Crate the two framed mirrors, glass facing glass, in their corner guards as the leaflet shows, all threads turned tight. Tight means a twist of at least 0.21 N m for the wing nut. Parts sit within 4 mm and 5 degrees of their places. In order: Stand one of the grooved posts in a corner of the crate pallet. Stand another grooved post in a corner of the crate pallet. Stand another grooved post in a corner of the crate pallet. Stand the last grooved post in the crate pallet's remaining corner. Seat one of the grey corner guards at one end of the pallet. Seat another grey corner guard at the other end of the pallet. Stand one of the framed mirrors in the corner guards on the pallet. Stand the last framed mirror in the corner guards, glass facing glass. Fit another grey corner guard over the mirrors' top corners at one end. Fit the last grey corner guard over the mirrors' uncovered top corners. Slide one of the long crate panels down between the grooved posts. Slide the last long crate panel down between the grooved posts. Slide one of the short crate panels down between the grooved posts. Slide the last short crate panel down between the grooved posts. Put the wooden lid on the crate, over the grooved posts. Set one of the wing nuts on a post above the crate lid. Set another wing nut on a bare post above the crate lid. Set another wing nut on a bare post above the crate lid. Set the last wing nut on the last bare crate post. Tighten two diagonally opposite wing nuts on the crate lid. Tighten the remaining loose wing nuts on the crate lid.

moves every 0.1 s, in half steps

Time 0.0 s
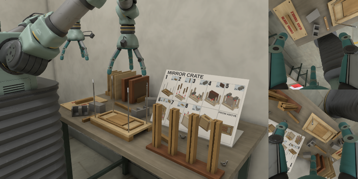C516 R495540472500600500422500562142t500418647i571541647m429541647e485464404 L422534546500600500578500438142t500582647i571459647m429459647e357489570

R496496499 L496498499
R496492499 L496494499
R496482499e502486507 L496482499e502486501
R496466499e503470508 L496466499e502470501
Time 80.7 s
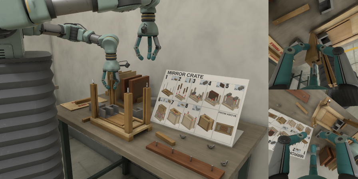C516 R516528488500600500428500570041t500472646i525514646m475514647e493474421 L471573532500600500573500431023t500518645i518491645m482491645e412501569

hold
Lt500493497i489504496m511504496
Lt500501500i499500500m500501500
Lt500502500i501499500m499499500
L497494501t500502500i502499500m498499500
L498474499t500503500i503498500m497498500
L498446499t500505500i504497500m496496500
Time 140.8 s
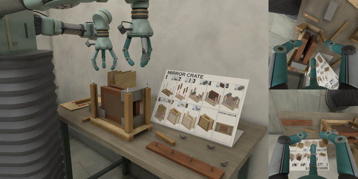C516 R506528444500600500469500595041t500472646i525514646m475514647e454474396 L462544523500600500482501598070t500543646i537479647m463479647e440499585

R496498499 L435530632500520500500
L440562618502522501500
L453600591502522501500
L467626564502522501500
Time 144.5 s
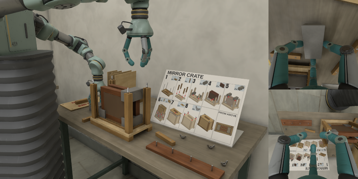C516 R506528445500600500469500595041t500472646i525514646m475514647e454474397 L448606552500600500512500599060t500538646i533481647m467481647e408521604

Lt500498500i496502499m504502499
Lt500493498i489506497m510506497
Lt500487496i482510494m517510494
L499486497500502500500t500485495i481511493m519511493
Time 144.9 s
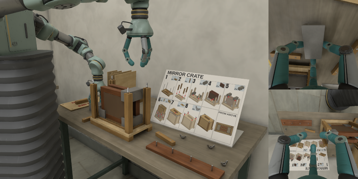C516 R506528445500600500469500595041t500472646i525514646m475514647e454474397 L448606552500600500512500599054t500536646i530482646m470483646e408521604

L500464496500504500500
L502434490500514500500
L505406482500530500500i483511493
L506384472500546500500
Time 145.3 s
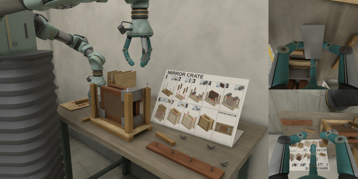C516 R506528445500600500469500595041t500472646i525514646m475514647e454474397 L448597551500600500520500598052t500535646i530483646m471484646e409517605

L511366466500558500500
L512358464500564500500
L512354462500566500500
L512354462502566501500
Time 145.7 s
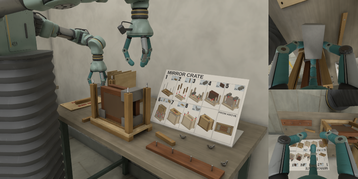C516 R506528444500600500469500595041t500472646i525514646m475514647e454474397 L451573545500600499554500584052t500535646i530483646m471484646e415507605

L512354462502566501500e553424479
L512356457502568501500
L515360450500570500500
L524376430499574502500
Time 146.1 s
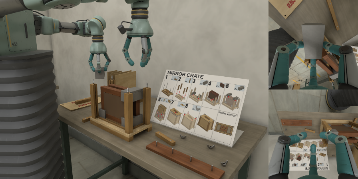C516 R506528445500600500469500595041t500472646i525514646m475514647e454474397 L454548538501600500583499555052t500535646i530483646m471484646e424493601

L535402406499576502500
L544440384500578500500
L546480372500578500500
L541522387500572500500
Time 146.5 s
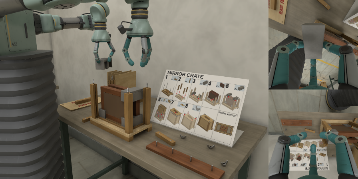C516 R506528444500600500469500595041t500472646i525514646m475514647e454474397 L461535520500600500599500511052t500535646i530483646m471484646e440484586

L526562424500564500500
L512578462500548500500
L501572487498530499500
L496548499498514499500
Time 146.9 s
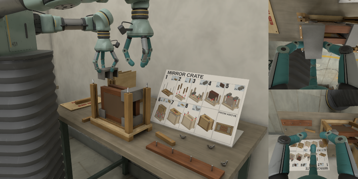C516 R506528444500600500469500595041t500472646i525514646m475514647e454474396 L465547509499600501598501478052t500535646i530483646m471484646e447489577

L497524501
hold
Li483512493
L498498499501500498500
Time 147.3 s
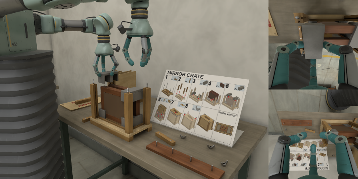C516 R506528444500600500469500595041t500472646i525514646m475514647e454474397 L465550510499600500597501476052t500535646i530483646m471484646e447491577

hold
hold
L496496499
L496498499
L494500500
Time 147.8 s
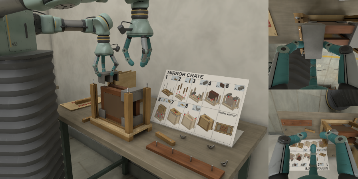C516 R506528444500600500469500595041t500472646i525514646m475514647e454474396 L465550510500600500597500476052t500535646i530484646m471484646e447491577

L494506500500502500500
L494508500
L496510499
L496510500
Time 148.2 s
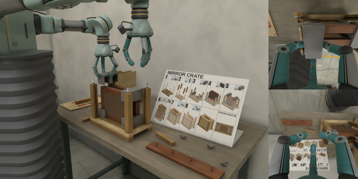C516 R506528444500600500469500595041t500472646i525514646m475514647e454474396 L464552510500600500597500475052t500535646i530484646m471484646e446492578

L493510502
L492506503
L495504502
L496504500
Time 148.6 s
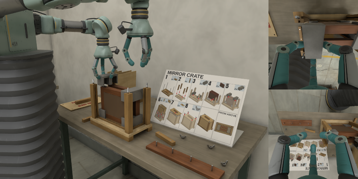C516 R506528444500600500469500595041t500472646i525514646m475514647e454474397 L464553510500600500597500475052t500535646i530484646m471484646e446493578

L496508499
L496510499
L499512497
L498512499
